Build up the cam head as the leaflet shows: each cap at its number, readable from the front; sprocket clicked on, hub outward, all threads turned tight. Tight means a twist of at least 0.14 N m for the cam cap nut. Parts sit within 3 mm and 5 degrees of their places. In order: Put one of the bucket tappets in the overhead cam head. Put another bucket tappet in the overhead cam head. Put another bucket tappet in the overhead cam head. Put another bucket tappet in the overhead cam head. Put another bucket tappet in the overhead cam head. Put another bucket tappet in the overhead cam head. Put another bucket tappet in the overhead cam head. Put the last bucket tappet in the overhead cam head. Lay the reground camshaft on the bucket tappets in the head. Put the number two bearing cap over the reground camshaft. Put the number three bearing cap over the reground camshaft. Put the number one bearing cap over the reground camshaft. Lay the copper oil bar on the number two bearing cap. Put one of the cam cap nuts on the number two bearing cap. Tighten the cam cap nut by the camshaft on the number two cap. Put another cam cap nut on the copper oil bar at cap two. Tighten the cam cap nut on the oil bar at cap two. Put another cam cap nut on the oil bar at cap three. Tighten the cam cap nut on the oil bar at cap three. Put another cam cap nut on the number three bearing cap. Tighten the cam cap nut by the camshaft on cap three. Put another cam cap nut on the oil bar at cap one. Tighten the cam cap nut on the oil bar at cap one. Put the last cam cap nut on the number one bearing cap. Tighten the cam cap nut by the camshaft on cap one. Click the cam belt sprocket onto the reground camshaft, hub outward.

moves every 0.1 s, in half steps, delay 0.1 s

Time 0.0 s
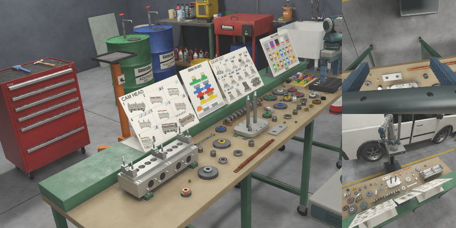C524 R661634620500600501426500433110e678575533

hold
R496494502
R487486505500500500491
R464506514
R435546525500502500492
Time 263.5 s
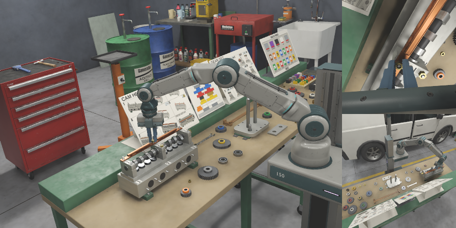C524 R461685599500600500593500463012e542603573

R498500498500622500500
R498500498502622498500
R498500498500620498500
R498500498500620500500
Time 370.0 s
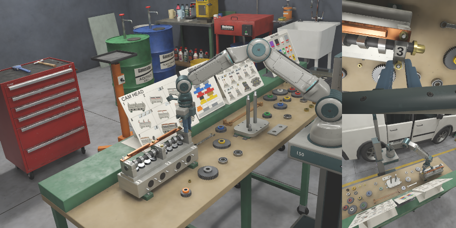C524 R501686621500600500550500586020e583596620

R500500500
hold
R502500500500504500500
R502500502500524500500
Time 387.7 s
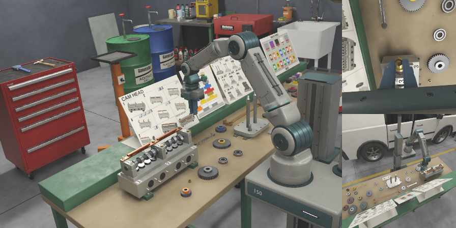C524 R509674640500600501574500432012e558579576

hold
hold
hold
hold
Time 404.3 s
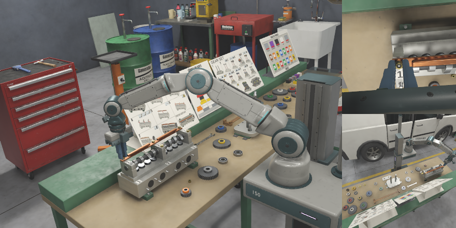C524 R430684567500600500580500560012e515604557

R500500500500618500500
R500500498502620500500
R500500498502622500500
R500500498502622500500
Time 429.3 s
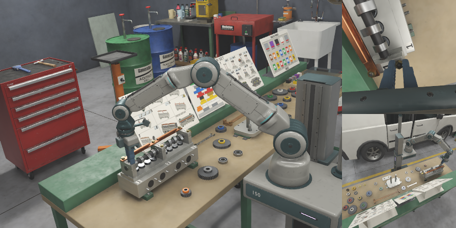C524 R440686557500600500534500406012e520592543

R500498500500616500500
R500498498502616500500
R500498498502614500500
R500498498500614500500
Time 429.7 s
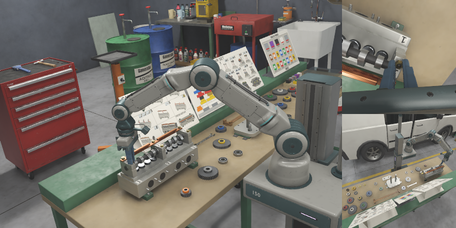C524 R440686558500600500453500412012e518592537

R500498498500614500500
R500498498500614500500
R500498498502614500500
R500498498502616500500
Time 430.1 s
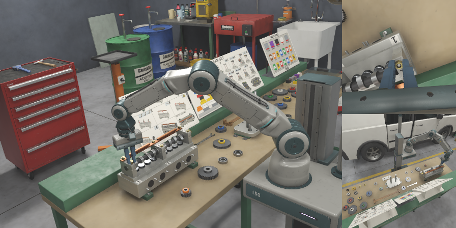C524 R441686558500600500403500474012e517593530

R500498498500616500500e494504477
R498498496500614500500
R498498496500610500500
R498498496500592500500
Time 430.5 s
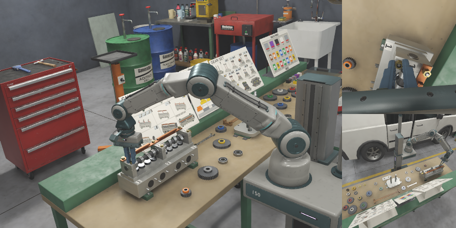C524 R441686558501600500416500554012e515595525

R498498496500568502510
R498498496500536502508
R498498496500512500500
hold
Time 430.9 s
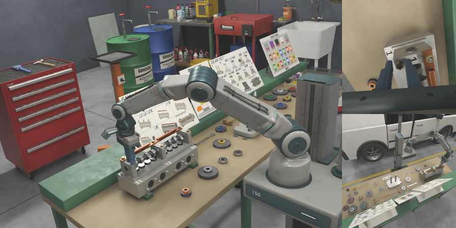C524 R440685557500600500444500583020e515595522

R502502502500496500500
R502500502500476500500
R502500502500450500500
R500500504500418500500
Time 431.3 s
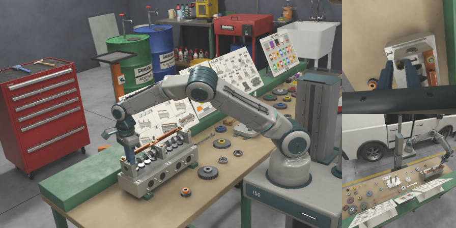C524 R440686557500600500435500576020e515595524

R500500502500394500500
R500498500500382500500
R502498500500378500500
R502500500500378500500
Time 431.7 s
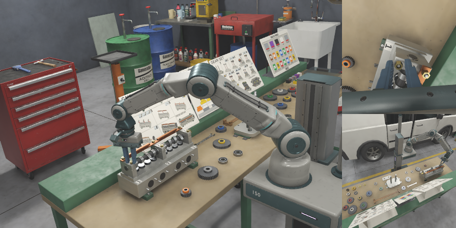C524 R440686557500600500401500511020e517593530

R500502500498380500500
R500500500498380500500
R500500500500378500500
R500498500500378500500
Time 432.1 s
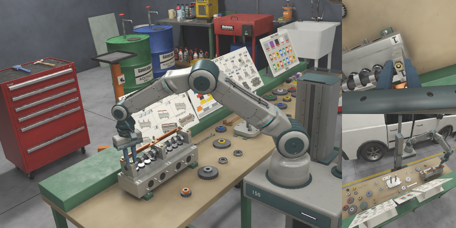C524 R440686558500600500428500431020e518592536

R500500500500380500500
R500500502498380500500
R502500500500380500500e510500539
R502500500500380500500
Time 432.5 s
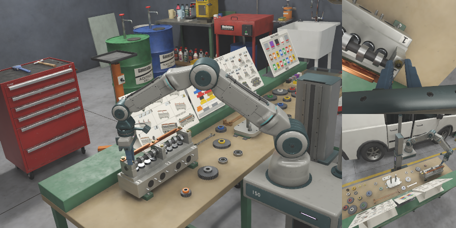C524 R440686558500600500507500400020e520592543

R500500500500378500500
R500502500498378500500
R500502500498380500500
R502500502500380500500
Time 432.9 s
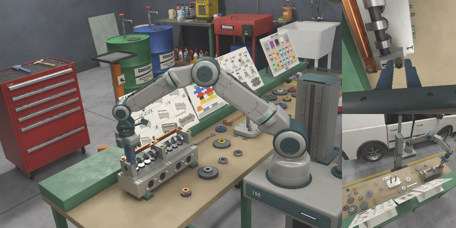C524 R440686557500600500581500441020e521593550

R500498502500380500500
R500500500500378500500
R500500500500378500500
R502500500500380500500
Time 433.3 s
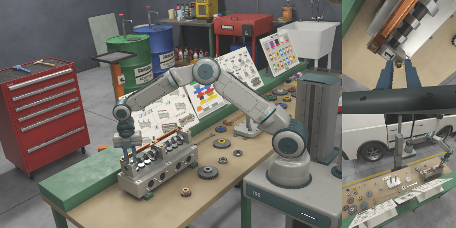C524 R440686557500600500597500524020e522594556

R502500500498384500500
R500500500498404500500
R500500500500430500500
R500500500500462500500
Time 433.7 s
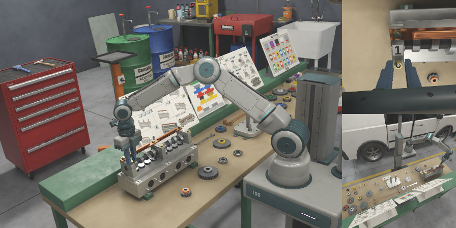C524 R440686557500600500554500584020e523596561

R500500500500486500500
hold
hold
hold
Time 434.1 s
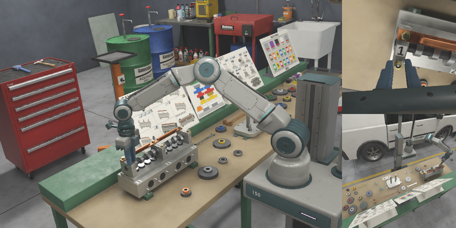C524 R440686557500600500544500590020e523596562

hold
R500500500500500500480
hold
hold
hold
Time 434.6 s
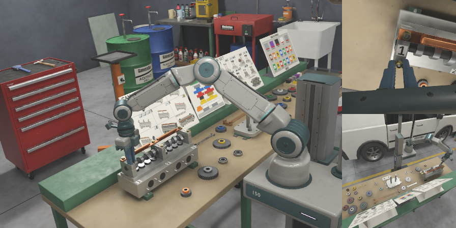C524 R440686557500600500544500590012e523596561

R502500500500514500500
R502500500500536500500
R502500502500566500500e499494490
R502500502500596500500
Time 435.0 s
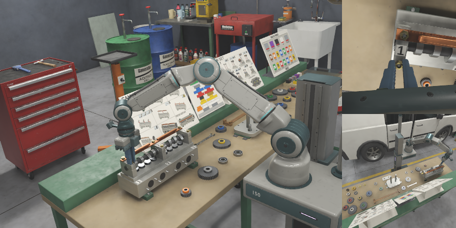C524 R440686557500600500559500581012e523595560

R502500502502614500500
R500500500502622500500
R500500500502622498500
R500500500500622500500
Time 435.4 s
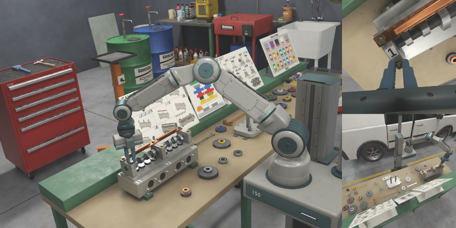C524 R440686557500600500599500512012e522593554

R500500500500620500500
R500498500502620500500
R500498498502620498500
R500498498500622498500
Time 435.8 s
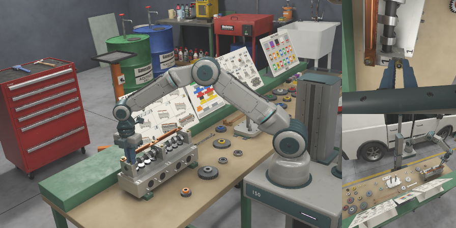C524 R440686557500600500574500432012e520592547

R500498498500622500500
R500498498502620500500
R500498498500620500500e495500475
R498498498500620500500
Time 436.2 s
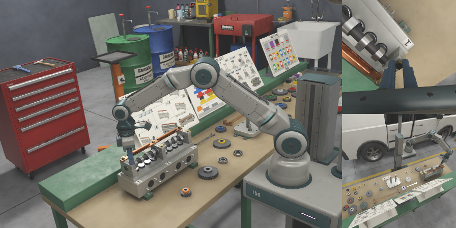C524 R441686558500600500495500400012e519592540

R498498498500622500500
R498498498502622500500
R498498498502620500500
R498498498500620500500
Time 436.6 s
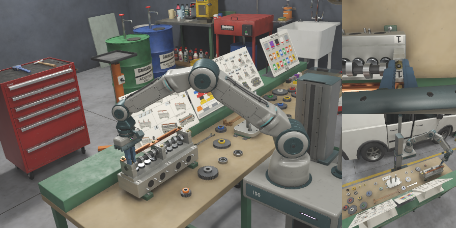C524 R441686558500600500420500440012e518592534

R498498498500620500500
R498498498502620500500
R498498498502622500500
R498498496500622500500
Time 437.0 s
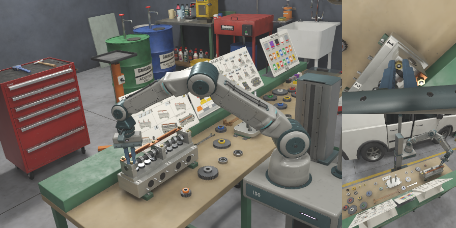C524 R441686558501600500402500522012e516594527

R498498496500608502500
R498498496500584502500
R498498496500554500510
R498498496500524500508
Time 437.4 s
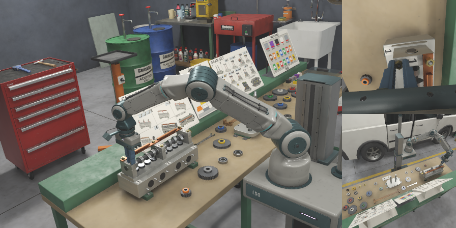C524 R441686558500600500440500580012e514596522

hold
hold
R502500502500486500500
R502500502500464500500
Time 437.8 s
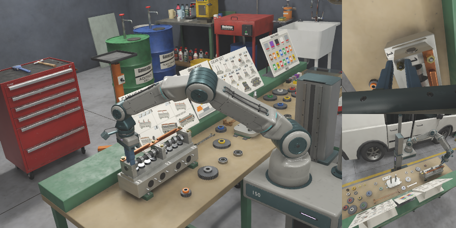C524 R440686557500600500444500583020e515596522

R502500502500434500500
R502502502500404500500
R500500502500386500500
R500500502500380500500
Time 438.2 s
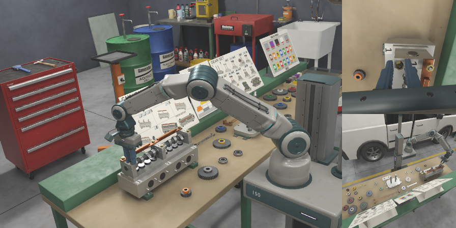C524 R441686558500600500409500542020e516594527

R500498500500380500500
R500500500498380500500e510490539
R500500500498378500500
R500500500500378500500
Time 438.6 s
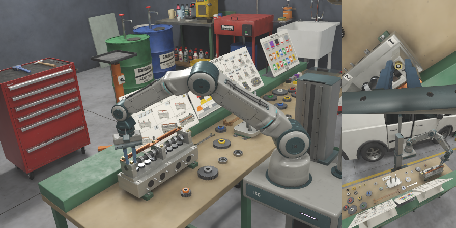C524 R440686557500600500409500458020e518592534

R500500498500378500500
R502500498500380500500
R502500502500380500500
R500500502500380500500
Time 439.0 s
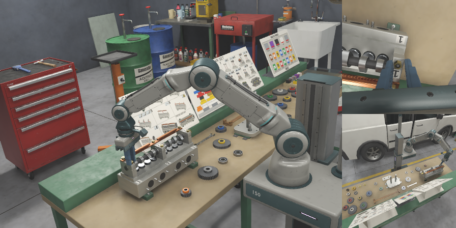C524 R440686557500600500474500403020e519591540

R500500500500378500500
R500500500498378500500
R502500500498380500500
R500500500500380500500
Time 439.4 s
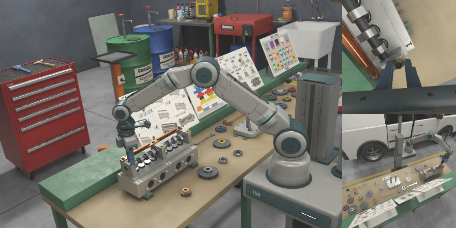C524 R440686557500600500558500418020e520592547

R500500500500380500500e506508537
R500500500500380500500
R502500502500380500500
R500500500500378500500
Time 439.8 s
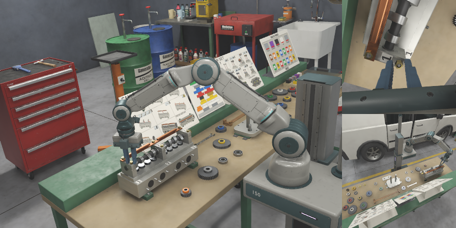C524 R440686557500600500600500491020e522593554

R500502500500378500500
R500500502498380500500
R502500500498392500500
R500500500500416500500
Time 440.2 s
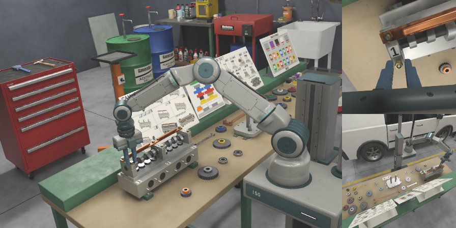C524 R440686557500600500571500570020e523596560

R500500500500446500500
R500500500500476500500
R502500500500494500500
R500500498
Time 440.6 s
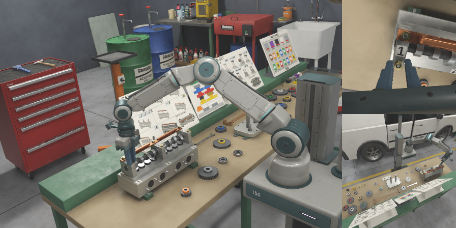C524 R440686558500600500544500590020e523596562

hold
hold
R500500500500500500480
hold
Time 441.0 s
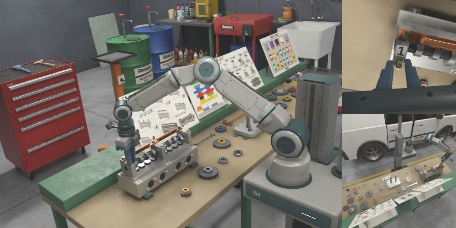C524 R440686557500600500544500590013e523596562

hold
hold
R502500500500504500500
R502500502500524500500
R502500502500550500500
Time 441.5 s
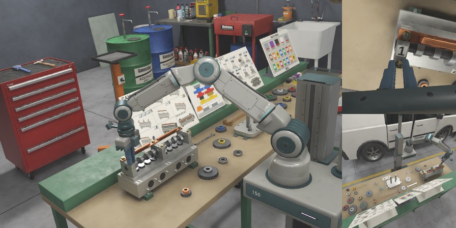C524 R440686557500600500550501587012e523596561

R502500502502584500500
R502500502502608500500
R502500502500620500500e495492473
R500498500500622498500
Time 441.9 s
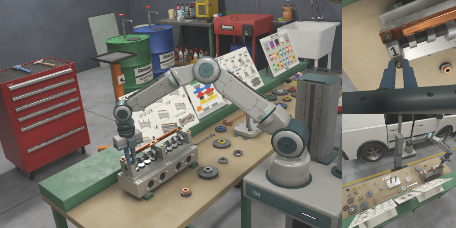C524 R440686557499600499594501534012e522594556

R500498500502620498500
R500498500502620498500
R500498500502620500500
R500498498502622500500
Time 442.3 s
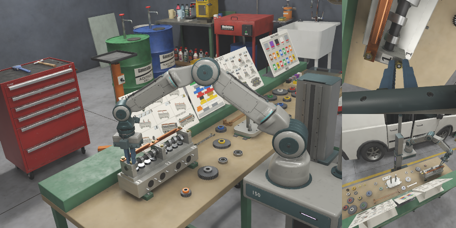C524 R440686557500600500586500450012e521593550

R500498498502622500500
R500498498500620500500
R500498498500620500500
R500498498500620500500
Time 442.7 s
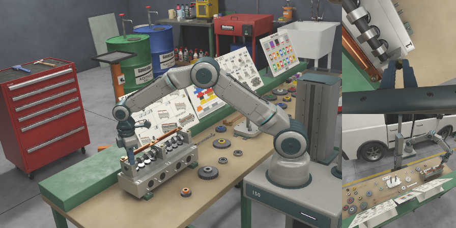C524 R441686558500600500517500401012e520592543

R500498498500620500500
R498498498500622500500e493500473
R498498498502622500500
R498498498500620500500
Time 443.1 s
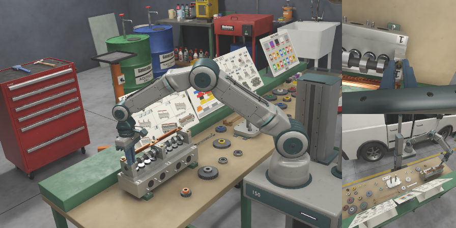C524 R441686558500600500435500424012e518592536

R498498498500620500500
R498498498500620500500
R498498498500620500500
R498498498500622500500
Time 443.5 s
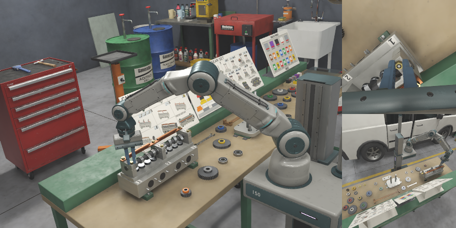C524 R441686558500600500400500500012e516593530

R498498496500622500500
R498498496500616500500
R498498496500596500500
R498498496500570500510
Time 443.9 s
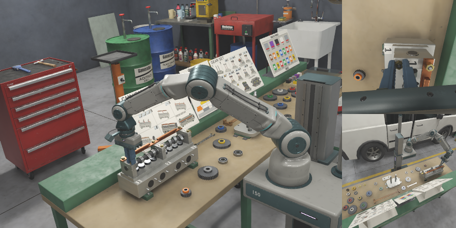C524 R441687558500600500431500573012e515595523

R498498496500538500508
R502500500500510498500
R502500502500478500500
R502500504500450500500
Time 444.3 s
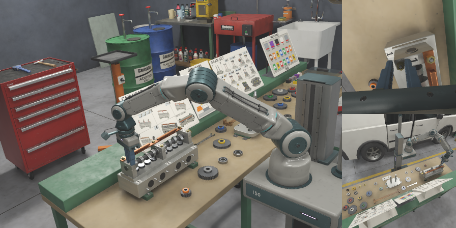C524 R440686557500600500439500580020e514595522

R502500502500418500500
R500500502500394500500
R500500502500382500500
R500500500500378500500
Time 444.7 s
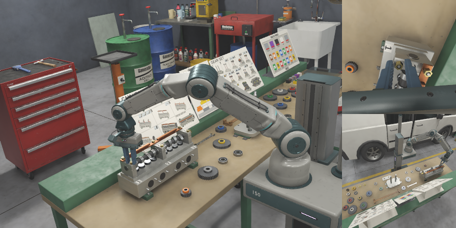C524 R440686558500600500402500522020e516594528

R500500500500378500500e512490538
R500500500500378500500
R502498500498380500500
R500500498498380500500
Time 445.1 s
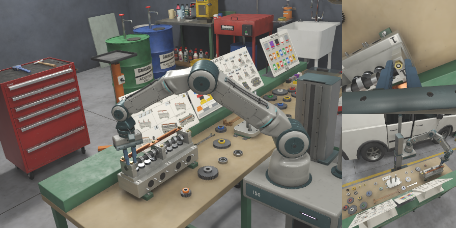C524 R440686558500600500421500439020e518592535

R500500498500380500500
R500500500500378500500
R502500500500378500500
R502500502498380500500
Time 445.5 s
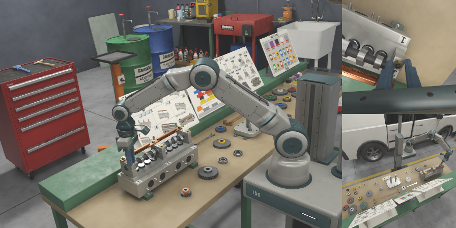C524 R440686557500600500496500400020e519592541

R500500502498380500500
R500500500500380500500
R500500500500378500500
R500500500500378500500
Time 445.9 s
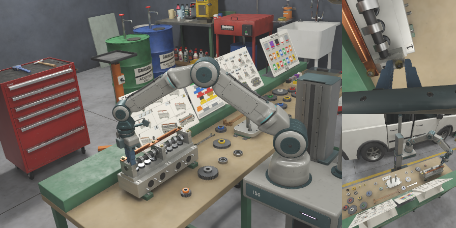C524 R440686557500600500574500433020e520592548

R500500502500380500500e508508539
R500500500500380500500
R502500500498380500500
R502502500498380500500
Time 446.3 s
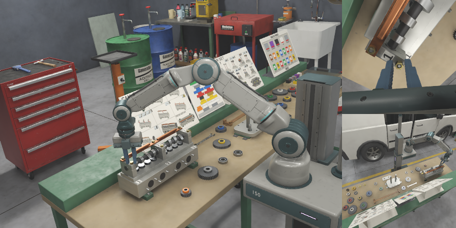C524 R440686557500600500599500513020e522594555

R500500500500378500500
R500500500500382500500
R500500500500404500500
R500500502498430500500
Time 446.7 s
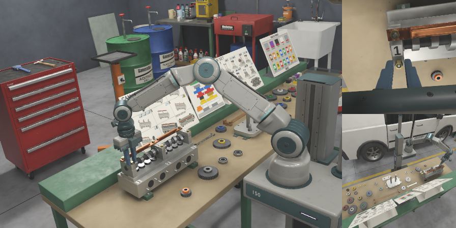C524 R440686557500600500559500581020e523596561

R500500500498462500500
R500500500500486500500
R500500498
hold
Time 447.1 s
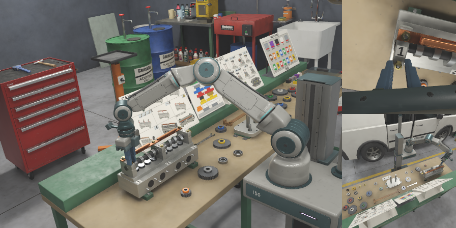C524 R440686557500600500544500590020e523597562

R500500500500502500480
hold
hold
hold
